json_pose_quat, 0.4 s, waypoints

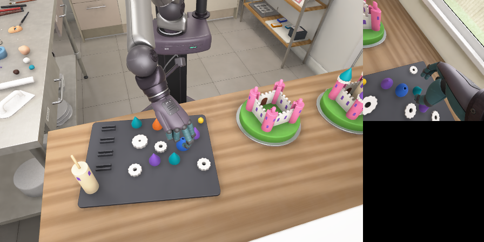R 692 -22 104, 0 1 -100, 81 59 0, 52, tips 15 13 124, 24 80 125, 6 80 125, -10 40 66, -21 39 59. Camera 1131 -51 678, -65 5 -76, 9 100 -1
{"arm": {"position": [0.692, -0.022, 0.104], "rotation": [0.003, -0.452, -0.892, -0.003], "gripper": 0.052, "thumb": [0.015, 0.013, 0.124], "index": [0.024, 0.080, 0.125], "middle": [0.006, 0.080, 0.125], "ring": [-0.010, 0.040, 0.066], "little": [-0.021, 0.039, 0.059]}}

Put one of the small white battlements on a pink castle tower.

{"arm": {"position": [0.742, -0.163, 0.055], "rotation": [0.000, -0.628, -0.778, 0.001], "index": [0.024, 0.079, 0.125], "ring": [-0.010, 0.040, 0.065]}}
